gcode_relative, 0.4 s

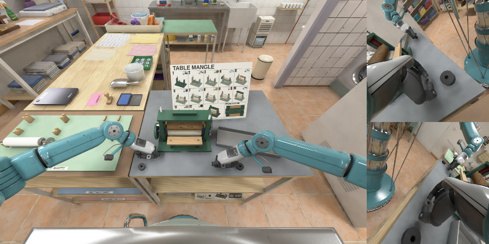R 351 -175 2, 0 0 -100, 0 100 0, 9, tips 18 29 106, 18 62 108, 6 44 66. L 394 158 3, -1 0 -100, 0 100 0, 8, tips 18 -30 106, 18 -62 108, 6 -45 63. Base. Head 0 50. Camera 116 0 595, 64 0 -77, 0 -100 0

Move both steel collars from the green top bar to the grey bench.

T1 G91 G1 X0.1 Y0.1 Z-4.9 A0.0 B0.0 C0.0 S6.8
T2 G91 G1 X0.3 Y0.4 Z-5.3 A0.0 B0.0 C0.0 S0.0
